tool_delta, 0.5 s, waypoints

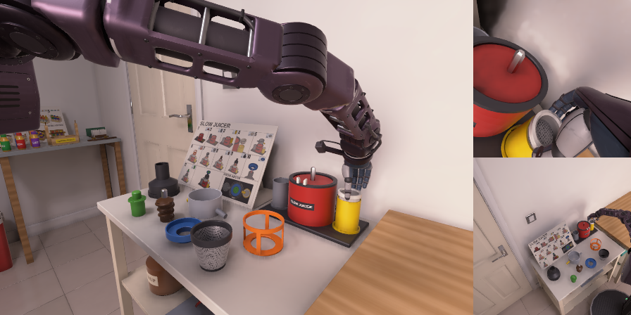R 293 247 608, 0 100 1, 48 -1 88, 52, tips 12 7 105, 18 71 106, 3 72 105, -10 67 102, -23 68 92. Base. Camera 367, 0 24 97, 100 2 0

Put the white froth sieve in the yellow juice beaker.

R500500512501499500485t500519498i500489499m500493499r500498500l500500500 B500500500
